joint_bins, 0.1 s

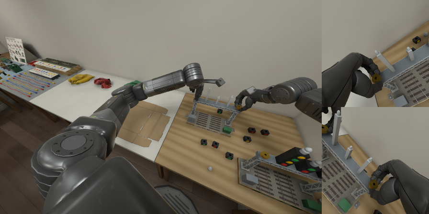R joints 96 17 -97 70 83 -48 24, 627 7 167, -2 6 -100, 83 56 2, 15, tips 13 32 123, 24 64 125, 6 62 124, -10 40 63, -21 39 57. L joints 66 41 -55 103 39 -88 62, 570 211 169, 4 -6 -100, -97 -24 -2, 16, tips 17 -31 123, 23 -62 124, 6 -63 125, -10 -40 63, -21 -40 57. Torso joints 259. Base. Head 40 43. Camera 91 53 589, 51 47 -72, 64 -77 -5

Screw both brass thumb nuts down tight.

131 124 124 132 111 116 169 1 128 128 128 128 128 128 128 128 128 128 128 128 128 128 128 127 133 131 123 147 144 95 1 128 128 128 128 128 128 128 129 128 128 128 127 128 128 128 128 128 128 128 128 128
